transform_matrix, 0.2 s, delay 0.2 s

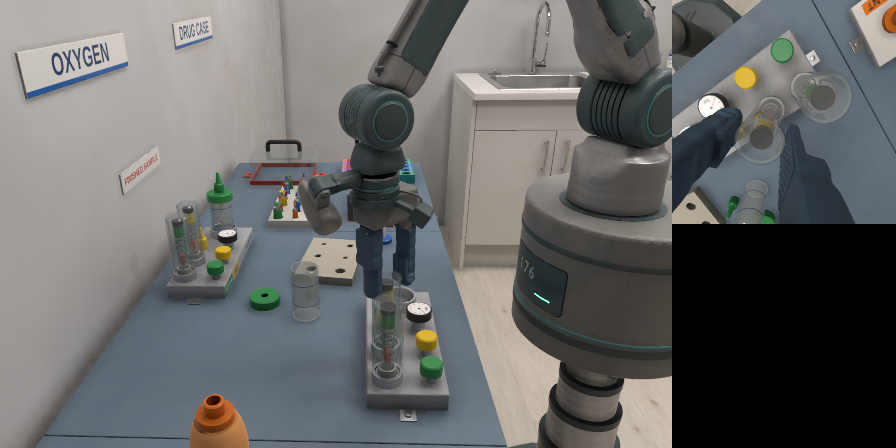R 506 108 151, -1 1 -100, 93 37 0, 42. Base. Camera 722 763 549, -22 -89 -40, -97 24 -2
matrix: -0.370 0.929 -0.008 0.506 0.929 0.370 0.013 0.108 0.015 -0.002 -1.000 0.151; gripper: 0.042
base: 0.000 0.000 0.000

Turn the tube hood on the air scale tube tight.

matrix: 0.550 0.835 -0.003 0.503 0.835 -0.550 0.005 0.089 0.002 -0.005 -1.000 0.151; gripper: 0.039
